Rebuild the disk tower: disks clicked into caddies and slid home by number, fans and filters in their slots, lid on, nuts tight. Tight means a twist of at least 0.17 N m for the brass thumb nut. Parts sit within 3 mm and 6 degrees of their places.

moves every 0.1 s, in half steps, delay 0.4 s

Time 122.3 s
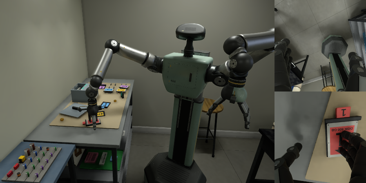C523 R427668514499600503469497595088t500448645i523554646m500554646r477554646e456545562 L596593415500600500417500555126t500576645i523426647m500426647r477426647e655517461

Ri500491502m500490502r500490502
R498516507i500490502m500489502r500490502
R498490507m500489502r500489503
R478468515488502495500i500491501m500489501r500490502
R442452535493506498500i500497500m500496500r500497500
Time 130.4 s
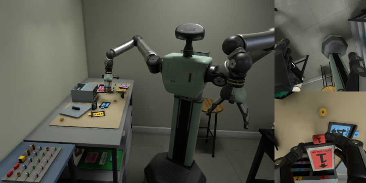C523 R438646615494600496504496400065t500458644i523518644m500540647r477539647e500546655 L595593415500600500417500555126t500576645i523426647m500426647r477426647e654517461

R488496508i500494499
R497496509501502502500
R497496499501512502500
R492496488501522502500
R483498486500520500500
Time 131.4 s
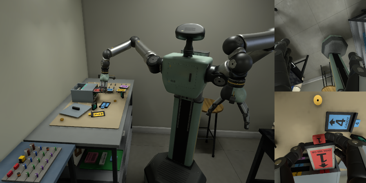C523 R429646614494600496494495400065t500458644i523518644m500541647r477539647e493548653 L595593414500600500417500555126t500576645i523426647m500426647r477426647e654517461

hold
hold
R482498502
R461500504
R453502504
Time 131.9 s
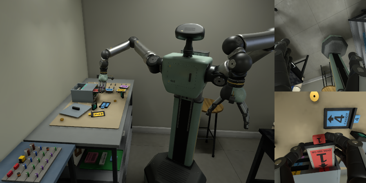C523 R427647613494600496491495401065t500458644i523518644m500541647r477539647e491548652 L595593415500600500417500555126t500576645i523426647m500426647r477426647e654517461

R457502503
R475498501
R494496502
hold
hold
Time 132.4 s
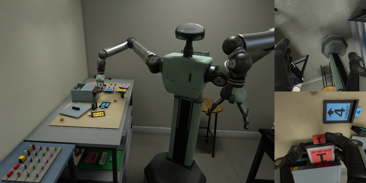C523 R420647613494600496491495401065t500458644i523518644m500541647r477539647e486550650 L595593415500600500417500555126t500576645i523426647m500426647r477426647e654517461

R500498500t500527494i500495498m500478495r500482497
R496500501t500509499i500498499m500492499r500494499
R498498501t500499500i500501500m500501500r500501500
hold
Ri500501500m500501500r500501500
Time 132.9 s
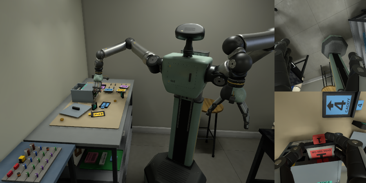C523 R416647614494600496491495401065t500458644i523518644m500541647r477539647e484551648 L595593415500600500417500555126t500576645i523426647m500426647r477426647e654517461

R504498501500500500500t500499500i500501500
R514502498504496492500t500498500i500503500m500503500r500503500
R528504496508492485500t500494500i500510501m500507500r500507500
R543504491507494489500t500490500i500518502m500510500r500511500e496478487
R558502490i500522502m500509500r500510500
R568498508t500495500i500521501m500505499r500505500
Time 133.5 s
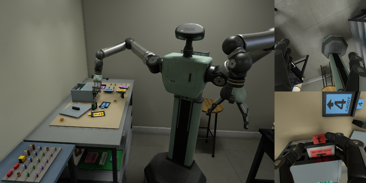C523 R416648614494600496490495401070t500455644i523520644m500543647r477541647e483551648 L595593415500600500417500555126t500576645i523426647m500426647r477426647e654517461

R564498530t500499500i500516500m500501499r500500499
R545498551t500502501m500498500r500498500
R521498561t500502500m500498500
R502498547m500498500
R487500527
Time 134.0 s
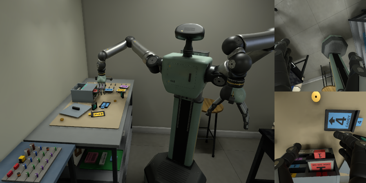C523 R428649613500600500494500400089t500446645i523541647m500553647r477552647e486546648 L595593414500600500417500555126t500576645i523426647m500426647r477426647e654517461

R471498513
R458498507
R455498504
R461496504500500500500
R477496501
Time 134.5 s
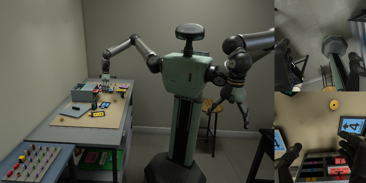C523 R432649625501600500494500400085t500448645i523550646m500551647r477550647e494543651 L595593415500600500417500555126t500576645i523426647m500426647r477426647e654517461

R492498500
R498496501
R497496503
R492498502
R488498502
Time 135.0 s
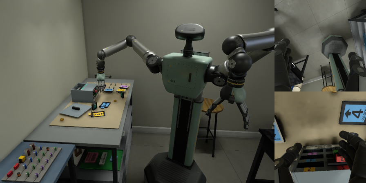C523 R422649626501600500494500400084t500448645i523550646m500550647r477550647e486545647 L594593415500600500417500555126t500576645i523426647m500426647r477426647e654517461

hold
hold
hold
R517492495500496500500t500501500i500498500m500498500r500499500
R530480482500488500500t500505500i500494500m500495500r500495500
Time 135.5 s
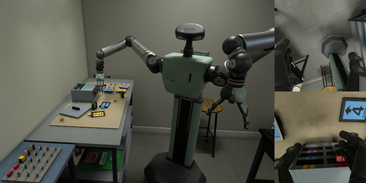C523 R419648626501600500494500400084t500448645i523550646m500550647r477550647e484546646 L595593415500600500417500555126t500576645i523426647m500426647r477426647e654517461

R520452462499472498500t500508500i500491500m500491500r500492500
R501428443497456499500t500511500i500489500m500489500r500489500
R491426425497446497500t500509500i500488500m500488500r500488500e481458458
R485438412499440496500t500507500i500488500m500488500r500488500e469460447
R484464402497440497500t500506500i500488500m500488500r500488500e457482449
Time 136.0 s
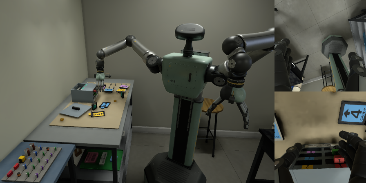C523 R422647624501600500499500400082t500449645i523548646m500549646r477549647e486544647 L594593415500600500417500555126t500576645i523426647m500426647r477426647e654517461

R483492397495440497500t500508500i500488500m500488500r500488500
R485526404495440497500t500510500i500494500m500490500r500489500
R486554414496440499500t500512500i500495500m500495500r500495500
R488572428496444499500t500508500i500500501m500499500r500499500
R490578440496448499500t500508498i500494499m500495499r500495499
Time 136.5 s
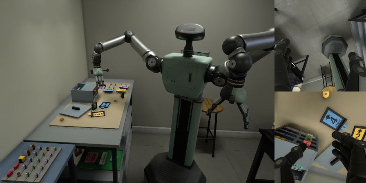C523 R420631603504600499547497412055t500460645i523532646m500533647r477533647e481536636 L595593414500600500417500555126t500576645i523426647m500426647r477426647e654517461

R493566456496458499500t500501500i500499500m500499500r500498500
R496546468496470501500t500503500i500498500m500498500
R502522485498486501500t500506499i500497499m500498499r500497499
R503506497498496501500t500517495i500491498m500492498r500491498
Rt500501500i500499500m500500501r500501500
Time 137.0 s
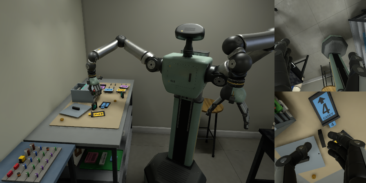C523 R416646581507600498586493449035t500472645i523525647m500524646r477525647e466545625 L595593415500600500417500555126t500576645i523426647m500426647r477426647e654517461

R503496501t500503500i500499500m500499500r500499500
Rt500494503i500505501m500504501r500505501
hold
R502496499
hold
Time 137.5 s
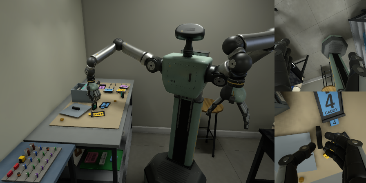C523 R415653576508600497592492462018t500482642i523518645m500518645r477518645e462549622 L595593415500600500417500555126t500576645i523426647m500426647r477426647e654517461

hold
Rt500499500
hold
hold
R503510501
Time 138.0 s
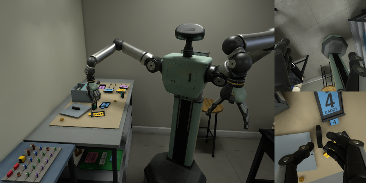C523 R415652576508600497592492462028t500476645i523523646m500522646r477522646e462549622 L595593415500600500417500555126t500576645i523426647m500426647r477426647e654517461

R503524501
R504532501
R504528501501498502500
R503516501
R504504501500500500500
hold
R502496499
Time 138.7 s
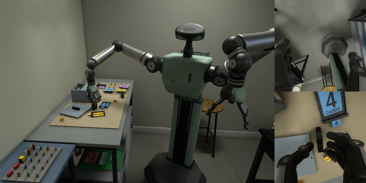C523 R415658576508600497592492462028t500476645i523523646m500522646r477522646e461552622 L595593415500600500417500555126t500576645i523426647m500426647r477426647e654517461

hold
hold
hold
hold
R505498503
hold
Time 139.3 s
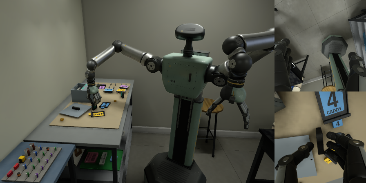C523 R415659576507600497592492462028t500476645i523523646m500522646r477522646e460553622 L595593415500600500417500555126t500576645i523426647m500426647r477426647e654517461

R504498501
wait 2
Rt500502500i500499500m500499500r500499500
Rt500505500i500496500m500496500r500496500
hold
Rt500505500i500496500m500496500r500496500
Rt500505500i500496500m500496500r500496500
Rt500505500i500496500m500496500r500496500
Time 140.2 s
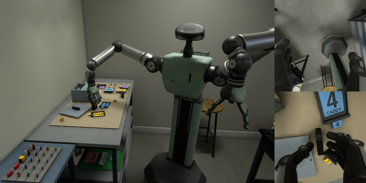C523 R415660576507600497592492462028t500476645i523523646m500522646r477522646e460553622 L595593415500600500417500555126t500576645i523426647m500426647r477426647e654517461

Rt500505500i500496500m500496500r500496500
Rt500505500i500496500m500496500r500496500
Rt500505500i500496500m500496500r500496500
Rt500500499i500496500m500501500r500495500
Rt500503499i500499500m500499500r500499500
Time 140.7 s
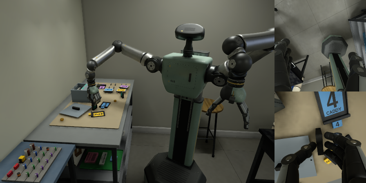C523 R415660576507600497592492462016t500483645i523517646m500516646r477517646e460553622 L595593415500600500417500555126t500576645i523426647m500426647r477426647e654517461

Rt500508497i500498499m500497499r500498499
Rt500512495i500497498m500495498r500497498
Rt500512495i500496498r500495498
R503494501i500494498m500494498r500494498
R506474500
